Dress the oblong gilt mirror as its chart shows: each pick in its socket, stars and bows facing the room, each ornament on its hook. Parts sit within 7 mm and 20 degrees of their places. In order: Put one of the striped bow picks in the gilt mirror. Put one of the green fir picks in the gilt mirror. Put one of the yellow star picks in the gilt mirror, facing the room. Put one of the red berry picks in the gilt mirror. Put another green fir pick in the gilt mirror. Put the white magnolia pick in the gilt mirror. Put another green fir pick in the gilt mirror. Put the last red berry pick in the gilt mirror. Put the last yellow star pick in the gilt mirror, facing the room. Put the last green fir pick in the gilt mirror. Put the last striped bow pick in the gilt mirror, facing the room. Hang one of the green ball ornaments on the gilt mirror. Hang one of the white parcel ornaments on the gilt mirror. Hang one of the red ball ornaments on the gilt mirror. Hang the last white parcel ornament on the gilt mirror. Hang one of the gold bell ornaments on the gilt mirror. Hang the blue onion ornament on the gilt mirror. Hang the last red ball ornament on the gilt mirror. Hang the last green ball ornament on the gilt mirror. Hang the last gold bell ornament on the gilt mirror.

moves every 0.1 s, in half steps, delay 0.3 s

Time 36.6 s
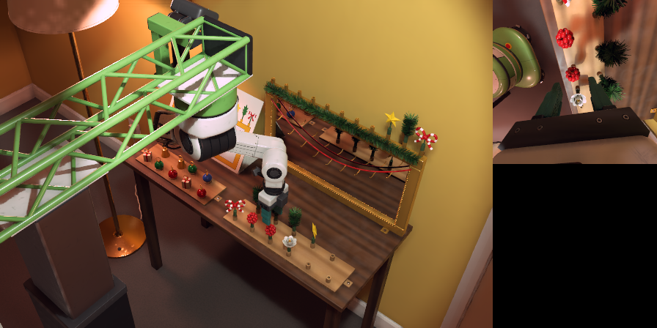C542 R518849568500600500565500576051e442764582

R500534500
R500510500
hold
hold
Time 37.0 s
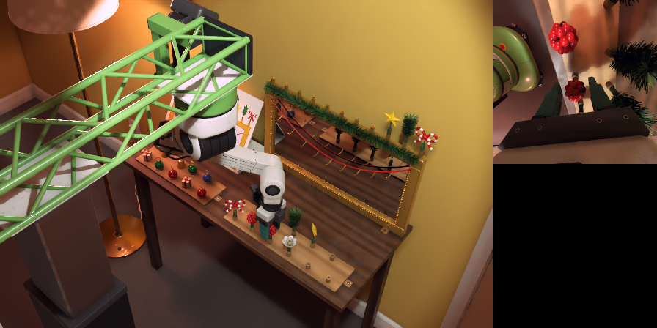C542 R518865568500600500565500576051e445770579

R500500500500500500476
hold
hold
R500498500
hold
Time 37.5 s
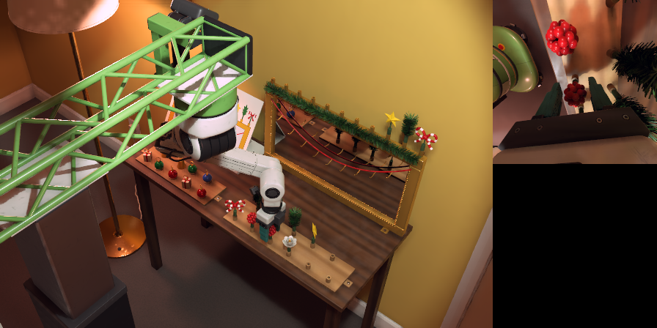C542 R518865568500600500565500576043e445770579

hold
R500478500
R500442500500500500492
R500408500
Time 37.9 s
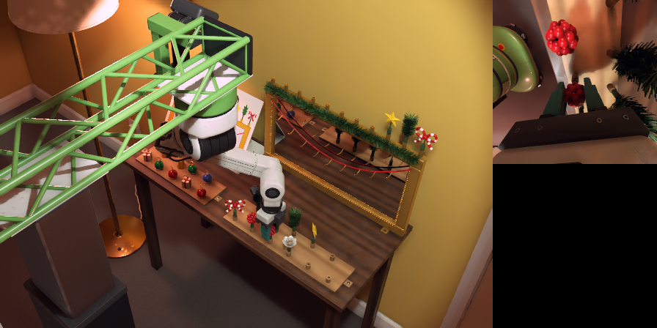C542 R518865568500600500565500576035e445770579

R500384500
R508372503
R521370509e503458531
R537376516
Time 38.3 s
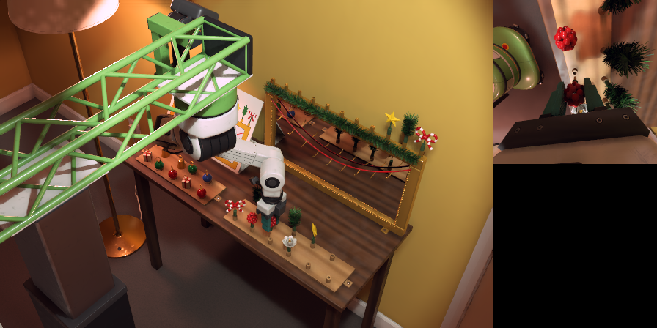C542 R518847568500600500565500576035e441762583

R556386523
R573394533
R584402536
R588406538
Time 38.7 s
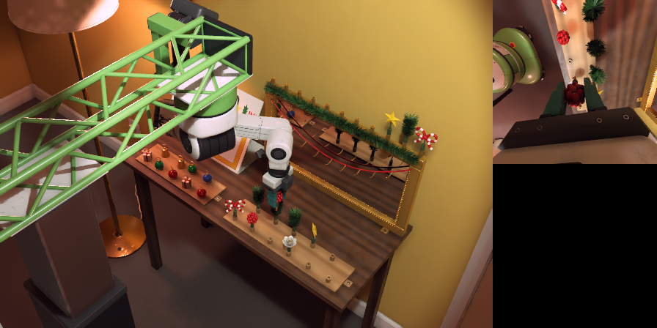C542 R528818572500600500565500576035e446754591

R591408538
R592408540
R591408538
R589408540e586438524
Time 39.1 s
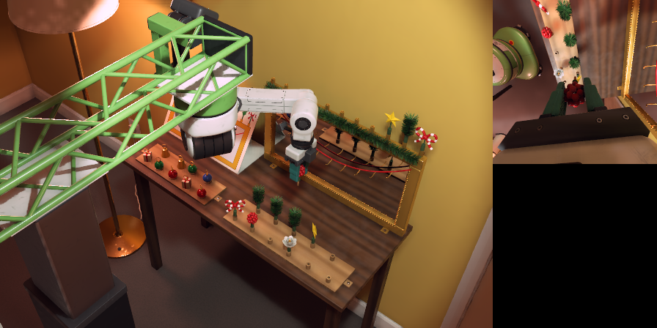C542 R544800580499600500565500576035e464746600

R589410540e584434518
R589410540e584436509
R590412541e588438501
R594422549e585436495
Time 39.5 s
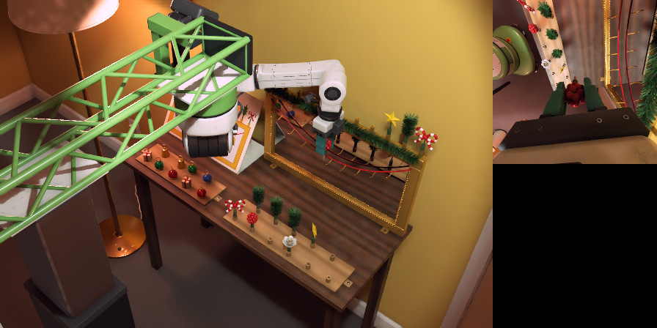C542 R563781588499600500565501576035e483733605

R598438559
R596462566
R589490571
R569520559
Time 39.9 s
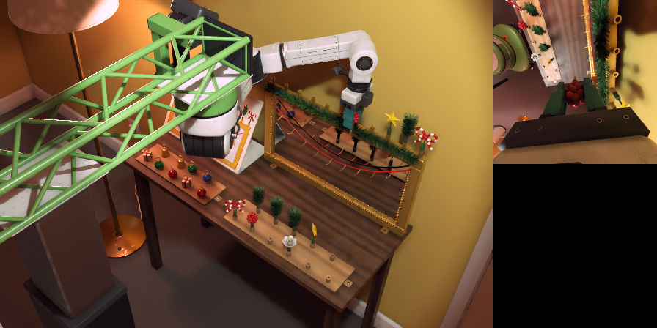C542 R586763600499600499565501576035e503720604

R540544537
R514546517
R504526507
hold
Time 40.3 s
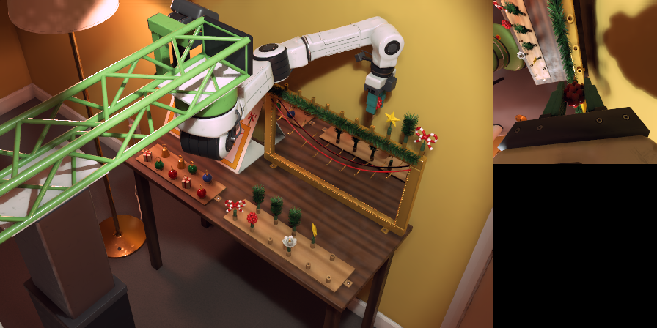C542 R598768610499600499565501576035e517717598

hold
hold
hold
R499500498
hold
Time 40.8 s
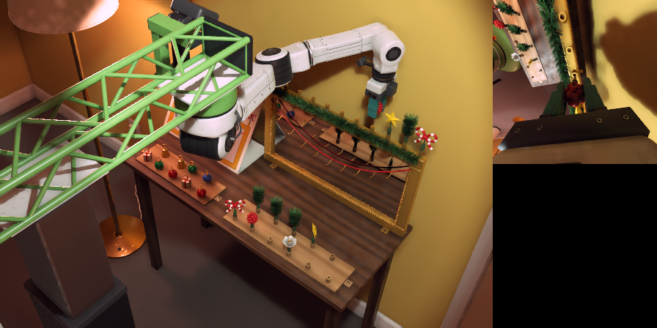C542 R599770611500600500565500576035e518719598

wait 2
R497510500
R497520500
R497524500e496506501
R500522500
R500522500
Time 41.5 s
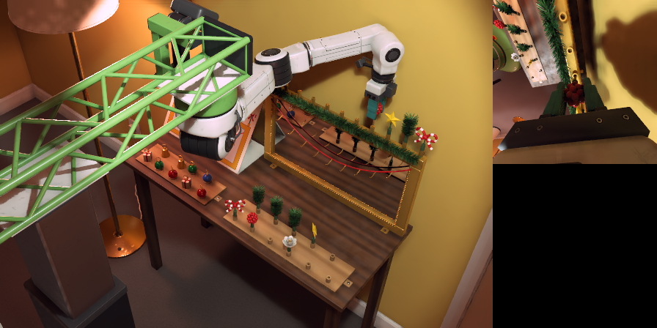C542 R598773611500600500565500576035e517721598

R500522500
R499512498
R499504498
hold
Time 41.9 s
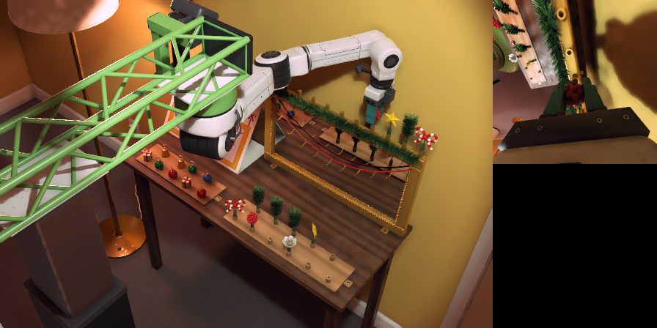C542 R598777611500600500565500576035e517722598

hold
R500500500500500500518
hold
hold
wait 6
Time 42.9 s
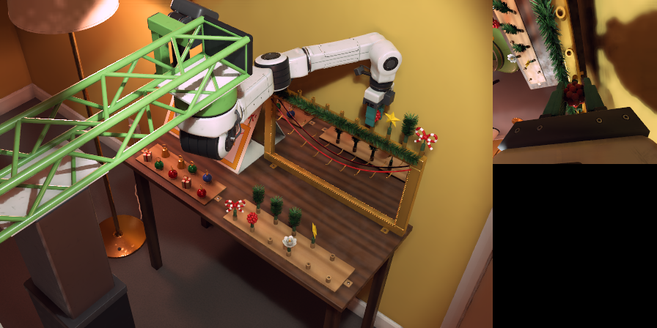C542 R598778611500600500565500576035e517723598

hold
hold
hold
R494496502
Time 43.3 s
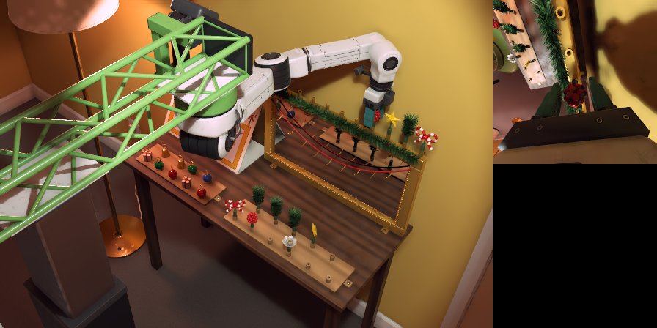C542 R598778611500600500565500576053e517723598

R473486523
R449478541
R432478534
R426486508
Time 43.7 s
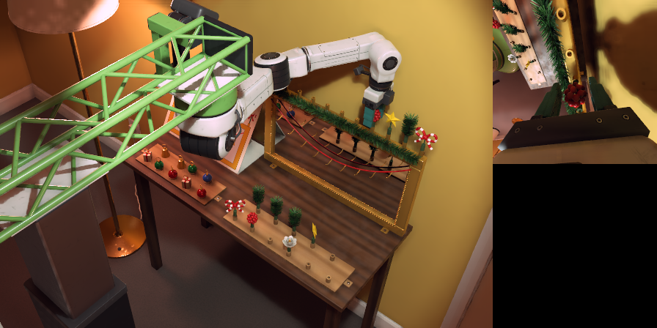C542 R594776614500600500565500576053e515722599

R419498467e413512524
R413510432e408524518
R412528415e411536510
R414546415e415546502
